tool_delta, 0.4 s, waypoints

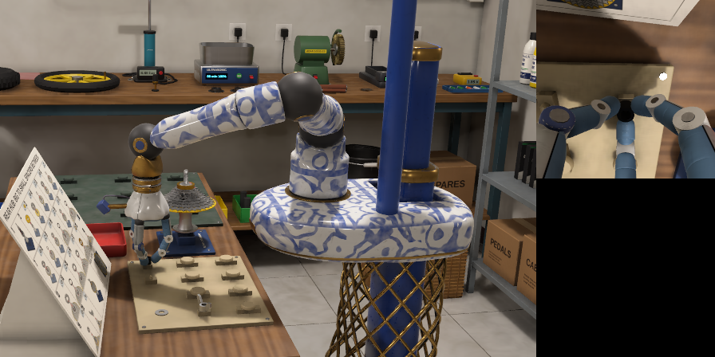R -230 662 1624, 1 100 -1, 28 0 96, 13, tips 0 -15 147, 13 7 148, -13 7 148. Base. Camera 689, 1 28 96, 100 -4 0

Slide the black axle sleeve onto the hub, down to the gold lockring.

R500500497500500500487t500504498i493496496m507496496 B500500500
